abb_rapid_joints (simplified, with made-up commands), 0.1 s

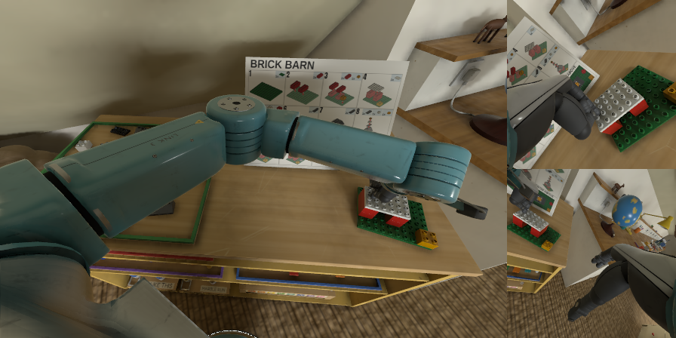R joints 19 82 26 138 77 -88 44, 455 -354 198, 0 0 -100, 100 0 0, 96, tips 15 -12 123, 21 106 124, 4 106 125. L joints 100 -2 -88 82 43 -93 93, 604 -66 64, 1 -1 -100, -98 -19 -1, 0, tips 21 -44 80, 18 -46 124, 6 -43 75. Torso joints 111. Base. Head 32 49. Camera 229 42 456, 56 35 -75, 53 -85 0
T_ROB_R: MoveAbsJ [19.1,81.6,26.5,137.7,77.4,-87.6,43.5], v10, fine, tool0;
T_ROB_R: g_MoveTo 96.0;
T_ROB_R: Set_thumb [15.0,-12.0,123.1];
T_ROB_R: Set_index [21.2,105.6,124.3];
T_ROB_R: Set_middle [4.1,106.3,125.3];
T_ROB_L: MoveAbsJ [100.0,-1.7,-88.0,81.7,42.8,-92.9,93.0], v10, fine, tool0;
T_ROB_L: g_MoveTo 0.0;
T_ROB_L: Set_thumb [20.8,-44.1,80.2];
T_ROB_L: Set_index [17.6,-45.5,123.7];
T_ROB_L: Set_middle [6.1,-43.3,74.6];
Set_torso [111.0];
Set_base [0.0,0.0,0.0];
Set_head [32.0,49.0];

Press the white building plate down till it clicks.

T_ROB_R: MoveAbsJ [19.3,81.7,26.7,137.7,77.6,-87.8,43.6], v10, fine, tool0;
T_ROB_L: MoveAbsJ [100.5,-1.9,-87.3,81.9,43.7,-93.9,92.4], v30, fine, tool0;
T_ROB_L: Set_thumb [20.8,-44.3,80.0];
T_ROB_L: Set_index [16.7,-51.1,125.4];
T_ROB_L: Set_middle [6.1,-43.5,74.6];
Set_base [0.1,0.0,0.0];
